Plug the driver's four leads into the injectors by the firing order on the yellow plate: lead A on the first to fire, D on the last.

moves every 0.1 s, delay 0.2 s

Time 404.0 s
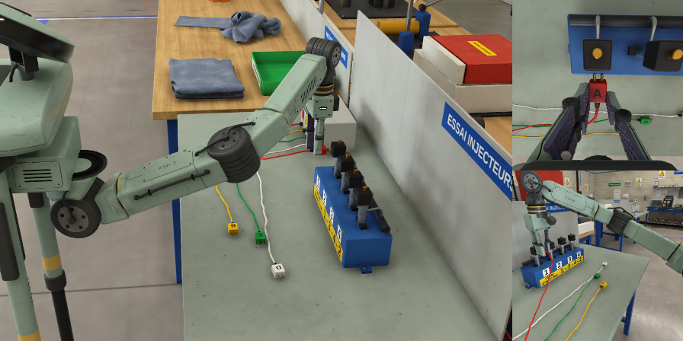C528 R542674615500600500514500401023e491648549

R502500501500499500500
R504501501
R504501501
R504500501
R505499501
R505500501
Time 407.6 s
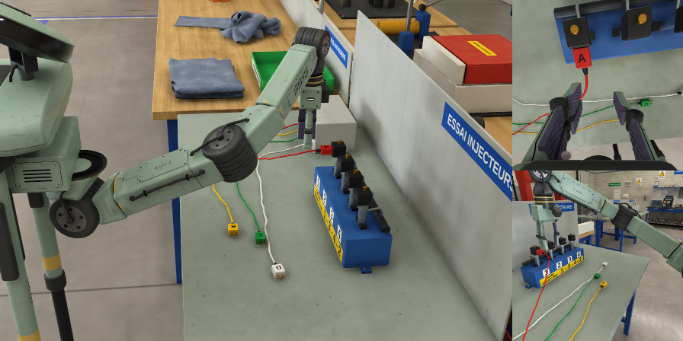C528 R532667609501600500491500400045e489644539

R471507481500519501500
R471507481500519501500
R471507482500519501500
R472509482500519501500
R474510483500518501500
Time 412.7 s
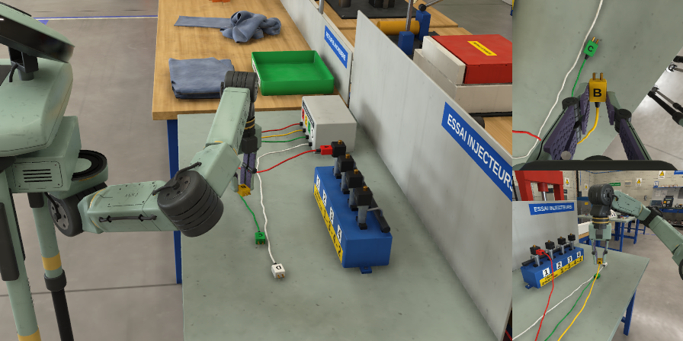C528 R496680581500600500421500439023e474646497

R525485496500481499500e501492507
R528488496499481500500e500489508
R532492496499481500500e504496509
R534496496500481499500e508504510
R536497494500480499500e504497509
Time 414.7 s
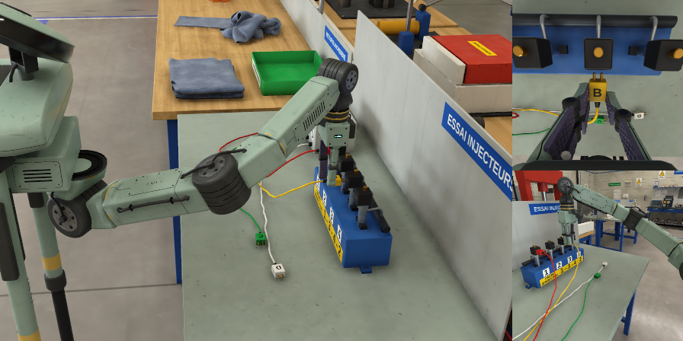C528 R547674576500600500513500401023e486648519

R503499501
R504499501
R505500501
R505500500
R505500500
R505500501
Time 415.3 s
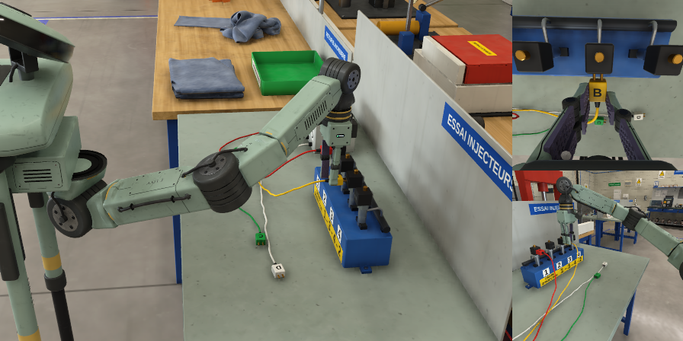C528 R549674576500600500514500401023e487648521

R505500501
R505500501
R506500501
R506501501
R507501501
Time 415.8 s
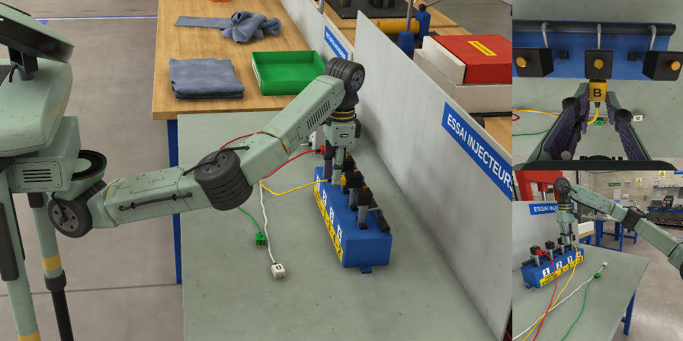C528 R550674576499600500514500401023e487648523

R508501501
R508501501
hold
hold
R504501501
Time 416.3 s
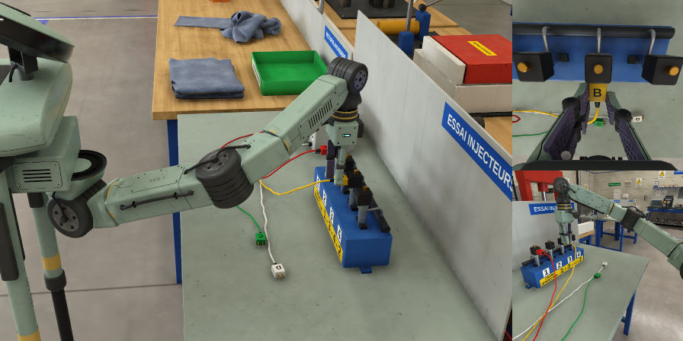C528 R551674576498600500514500401023e488648524

R502501501
R500501500
R499500500
R499500500
hold
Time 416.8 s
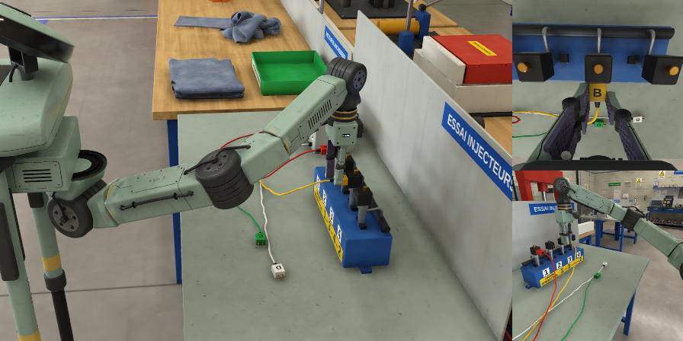C528 R551674576500600500514500401023e487648522

hold
R499500500500500500510
hold
hold
hold
hold
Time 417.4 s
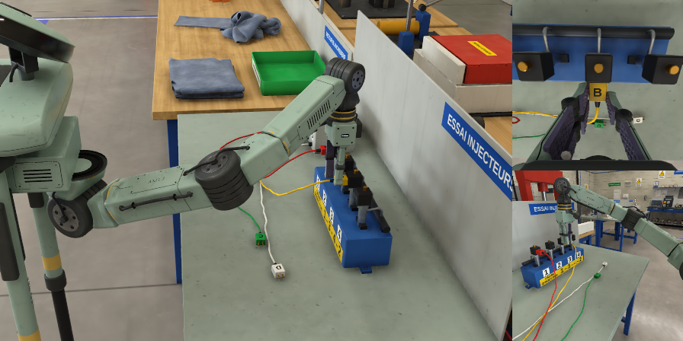C528 R551674577501600500514500401030e487648522

hold
R499496500500500500506
R496488500
R490482499500502500511
R481481498500508500500
R475487497500514500500
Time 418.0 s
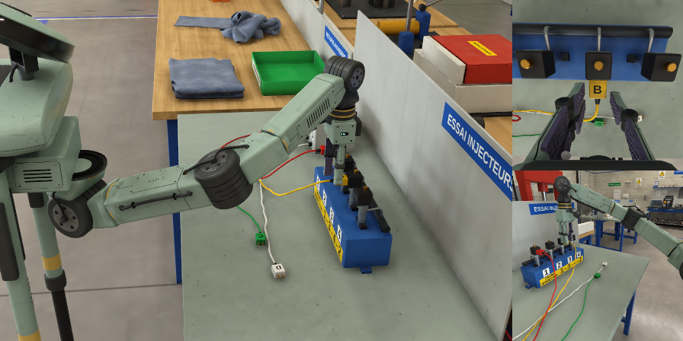C528 R549671576500600500514500401041e486646522

R473497497500517500500
R474505497500519501500
R475508497500519501500
R474509497500519501500
R474508497500519501500
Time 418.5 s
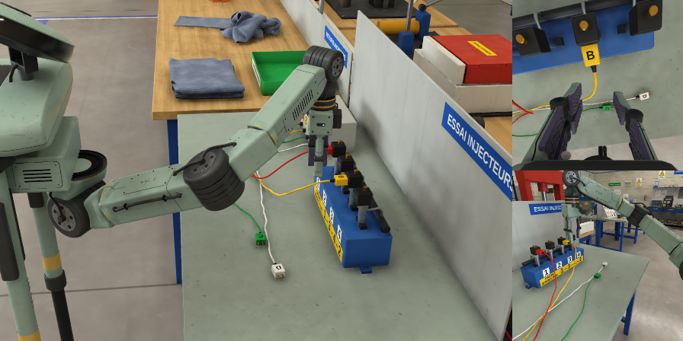C528 R537668575501600500486500401044e482644512

R475508497501519501500
R477509497501519501500
R477511497500519501500
R479512498500519501500
R481514498500519501500
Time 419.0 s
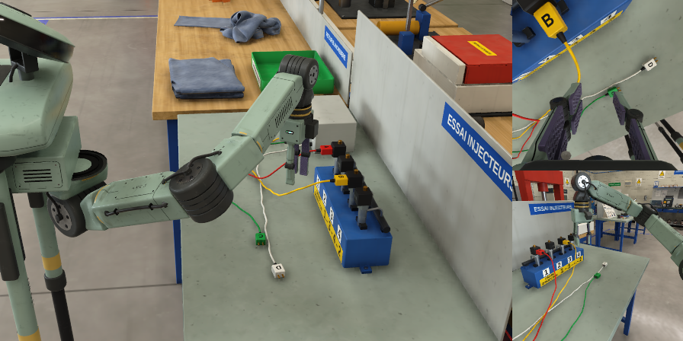C528 R523672573501600500453500412044e476644502

R483515498500519501500
R484516498500518500500
R485517498500518500500
R487519498501519500500
R489520499501519501500
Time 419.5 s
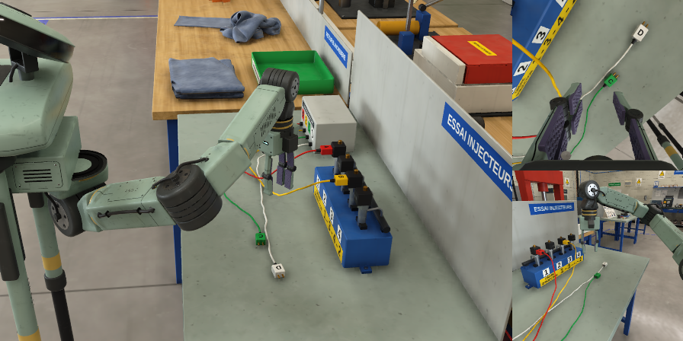C528 R514680572501600499426500433044e471644496

R491521499500519501500
R493523499500519500500
R494524499500518500500
R495526499500518500500
R496526500501518500500e502514494
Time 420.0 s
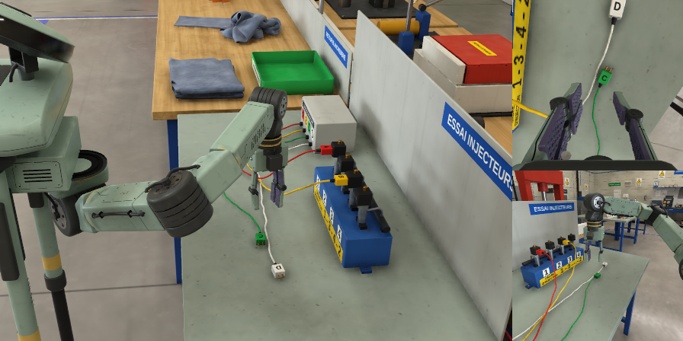C528 R509692572500600500407500462044e468644492

R497524500501517500500e505519495
R497521500500515500500e503513496
R497515500500511500500
R499509500500507500500
hold
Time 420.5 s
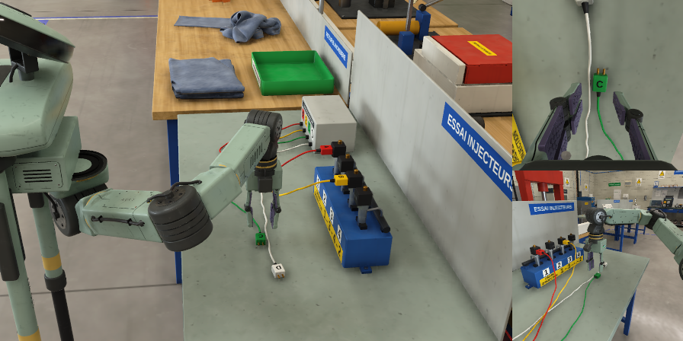C528 R507704571500600500400500491044e469650489

R500501500
hold
hold
hold
R500506500500500500497
R499512501500499500494
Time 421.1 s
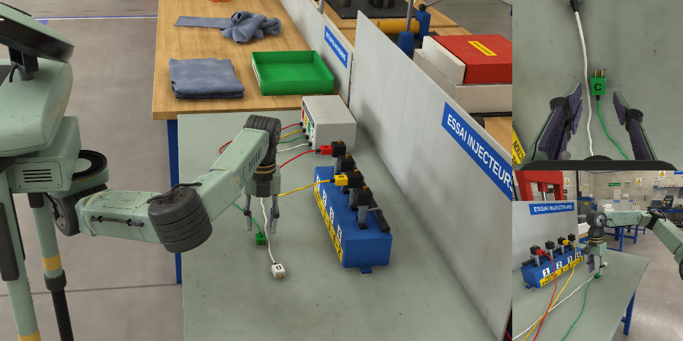C528 R507706571500600500400500496045e469650489

R499515501
R500513501
R500508500
hold
hold
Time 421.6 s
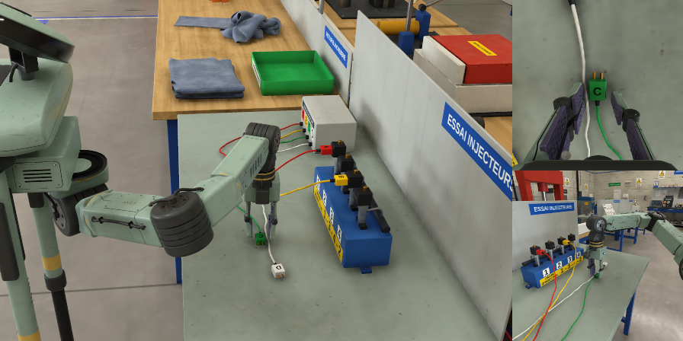C528 R506711572500600500400500495038e470653489

R500500500500500500476
hold
hold
hold
hold
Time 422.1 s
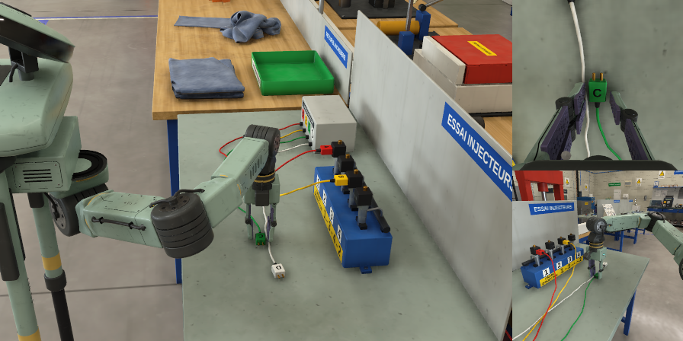C528 R506712572500600500400500495027e470653489

hold
hold
hold
R500498500500499500500
R500490500500497500500
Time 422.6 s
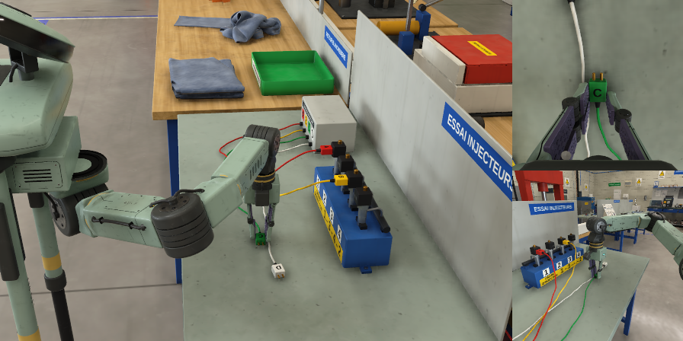C528 R506712572500600500400500495023e470653489

R501480499500495500500
R502473499500490500500
R503470499500485500500
R503470499500482500500
R503469498500481500500
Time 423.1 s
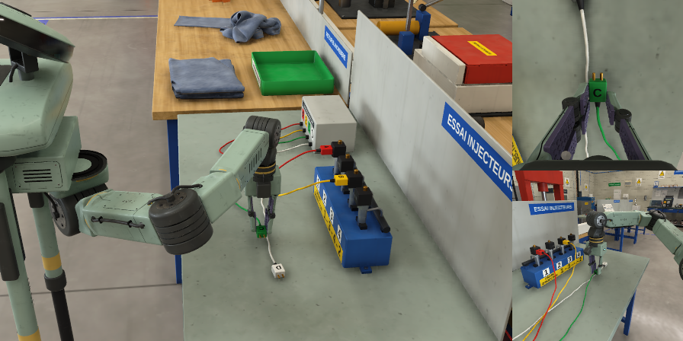C528 R507703571500600500401500483023e469650490

R503469498500480500500
R504470498500480500500
R507472497499481500500
R509474496499481500500
R511477495499481500500
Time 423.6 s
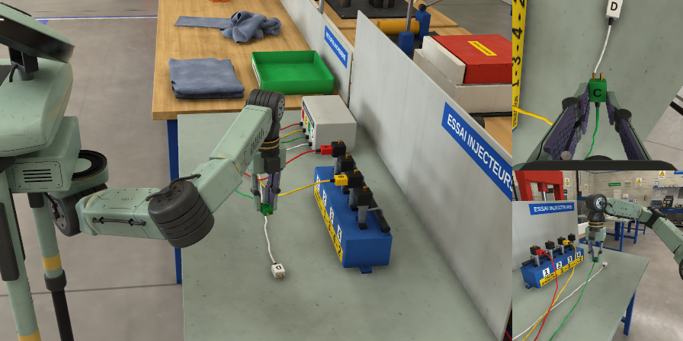C528 R509687570500600501413501450023e470648492

R513480494500481500500
R516483492500480500500e503497506
R519486491500480500500e498489505
R522488489500480500500e499490505
R523491488500481499500
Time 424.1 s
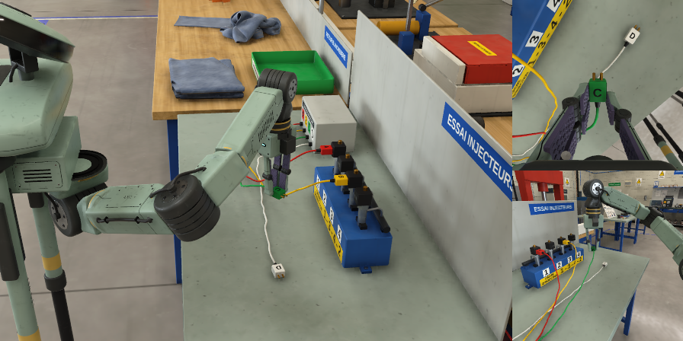C528 R516675567500600500437500422023e472645495

R526494487500481499500
R528496487499481500500
R528497487499480500500e504495509
R528498487500481499500e502492508
R529498488500480499500e504497509
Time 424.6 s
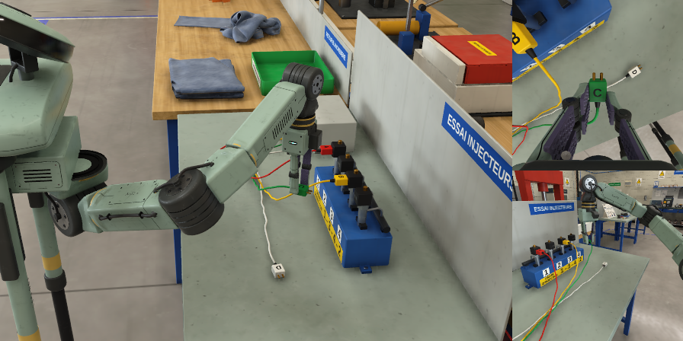C528 R529672561499600500468500405023e475645499

R529501491500481499500
R528505495500481499500
R525507498499483499500
R519507500499487499500
R513505501500491499500
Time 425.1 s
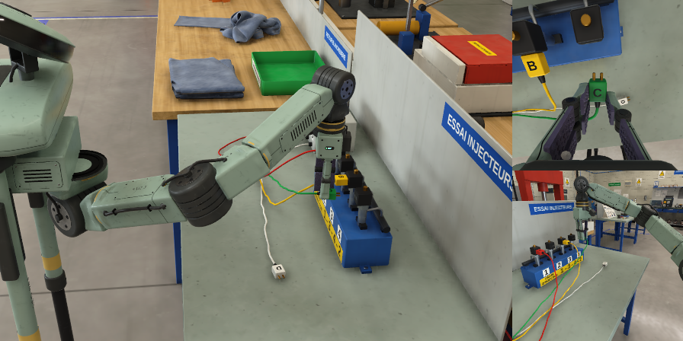C528 R544672556499600501502501400023e479646505

R507503501500495499500
hold
hold
hold
hold
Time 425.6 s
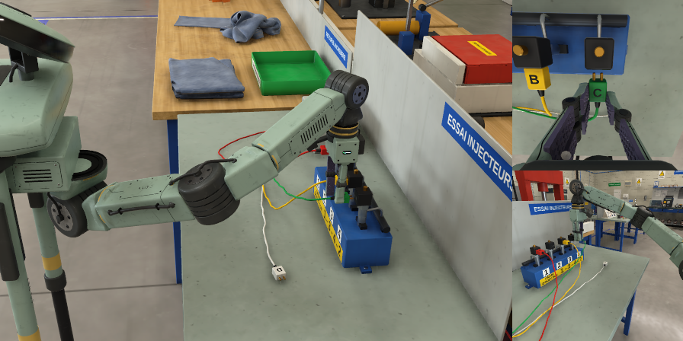C528 R549674556500600500514500401023e481647508

hold
R501500500
R502500500
R503500500500501500500
R504500500
R505500501
R505500501
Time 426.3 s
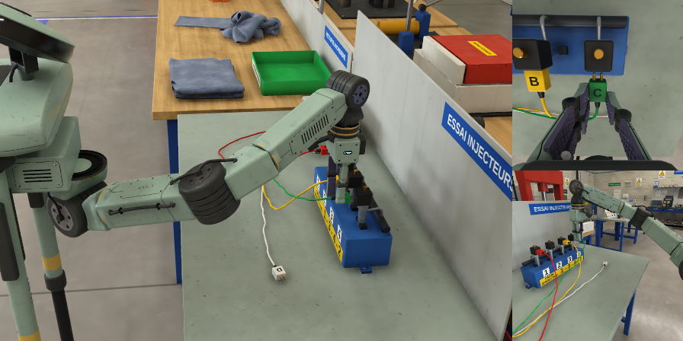C528 R550674556500600500513500401023e481647509

R505500501
R505500500
R505500500
R505500500
R506500501
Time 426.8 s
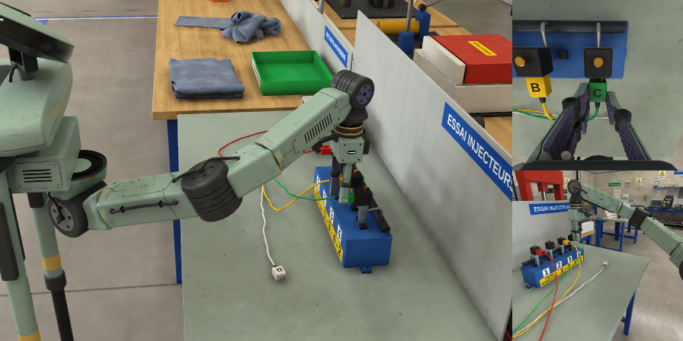C528 R552674556499600500513500401023e483647511

R507500501
R508500501
R508501501
R506500501
hold
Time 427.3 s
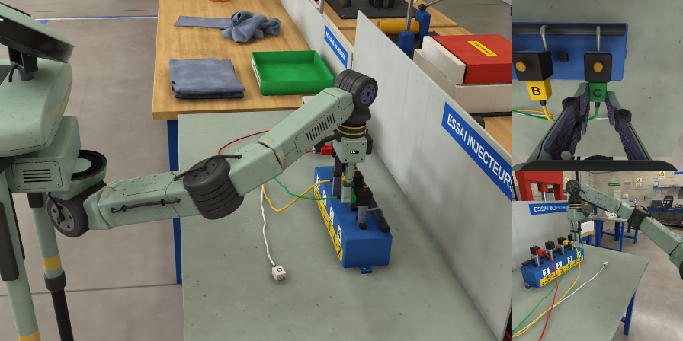C528 R553674557499600500513500401023e483647513

hold
R503500500
R501500500
R499500500
R499500500
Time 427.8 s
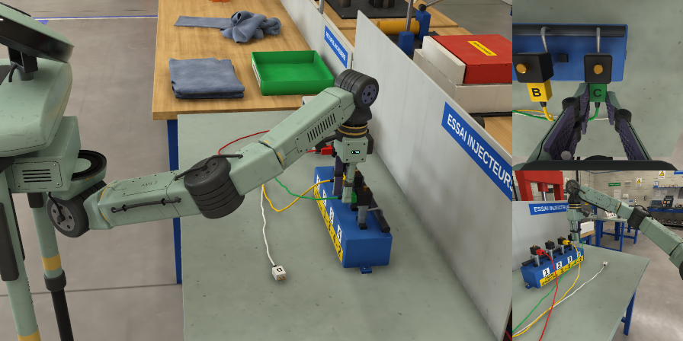C528 R553674557499600500513500401023e483647512

R499500500
hold
hold
R499500500500500500510
hold
hold
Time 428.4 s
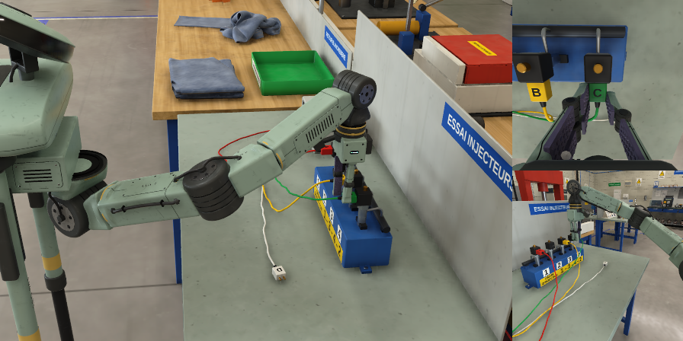C528 R553674557500600500513500401023e483647511

hold
hold
hold
R498496500500500500506
R496488499
R490481497500503500510
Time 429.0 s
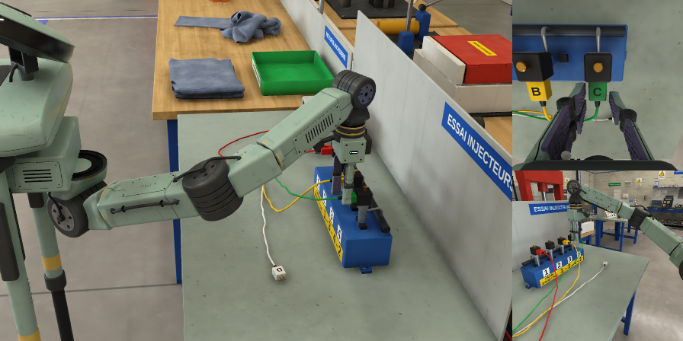C528 R553674557500600500513500401033e483647511

R481481493500509500500
R475488489500514500500
R473499486500517501500
R473507486500518501500
R474510486500519501500
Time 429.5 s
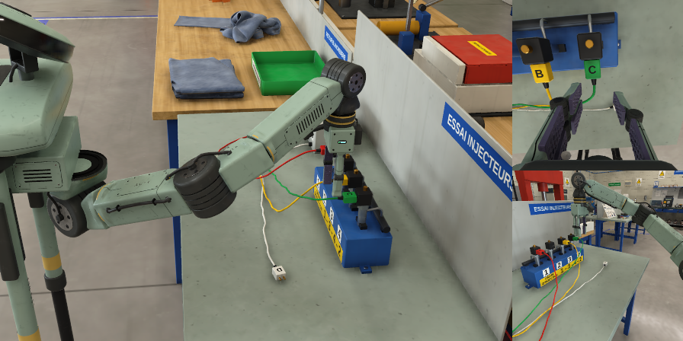C528 R544667553501600500499500400045e477643503

R474510486501519501500
R475511486501519501500
R476513487500519501500
R478514489500519500500
R480516490500519500500
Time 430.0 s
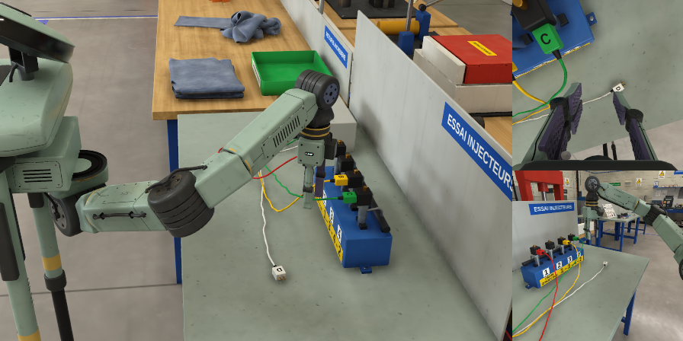C528 R531672546500600500465500406045e466645489

R483518490501520501500
R485520491501519501500
R487521493500519501500
R488524495500519501500
R491525496500518500500
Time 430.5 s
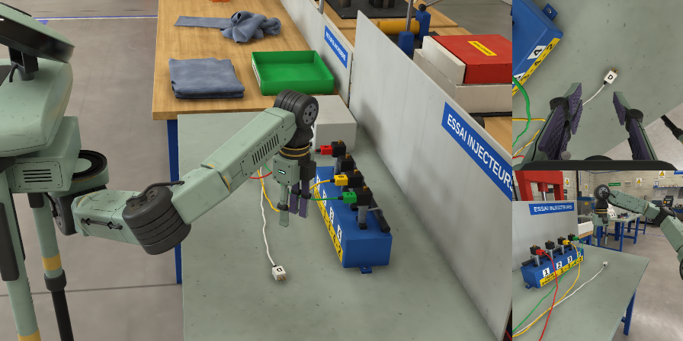C528 R521681541501600500435500424045e458647480

R493527496500518500500
R495528497500519500500
R496529497500519500500
R497529498500517500500
R497524499501514500500
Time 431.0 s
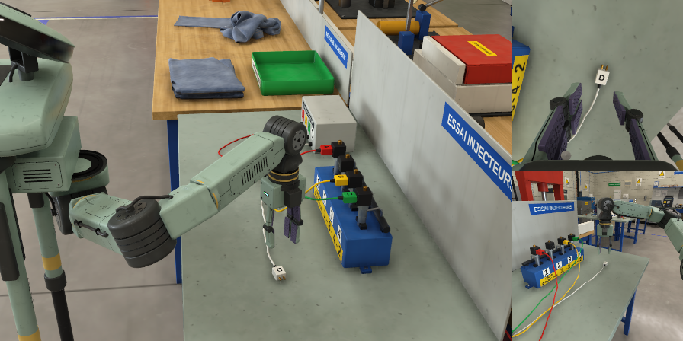C528 R517696539500600500412500452045e453650476

R498518499501511500500
R499510499500507500500
R500505500
R500501500
hold
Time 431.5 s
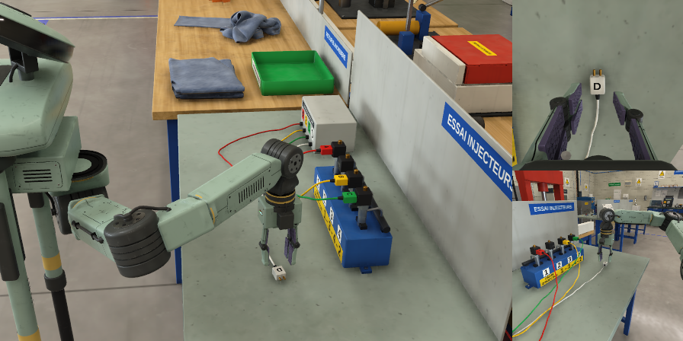C528 R516706538500600500404500471045e452653474

hold
hold
R500506500500499500496
R500512501500499500493
R500515501500499500500
R500513500500499500500
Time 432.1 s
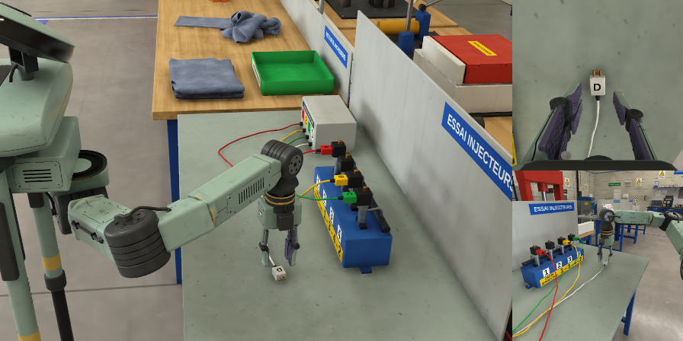C528 R516707538500600500405500470042e453654474

R500507500500499500500
R500502500
hold
R500500500500500500476
hold
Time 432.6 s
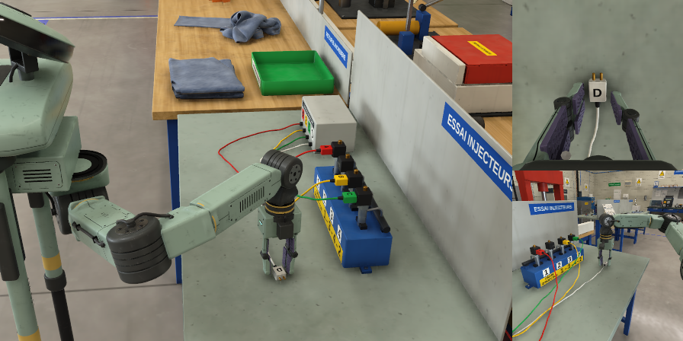C528 R516711538500600500405500469038e453656474

hold
hold
hold
hold
hold
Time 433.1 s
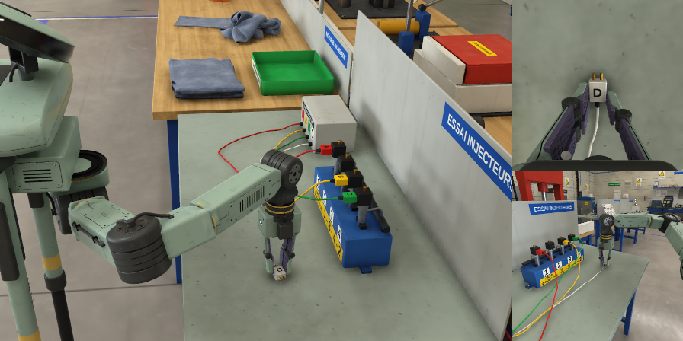C528 R516711538500600500405500469023e453656474

hold
R500499500
R500491500500498500500
R501480501500496500500
R501469504500492500500
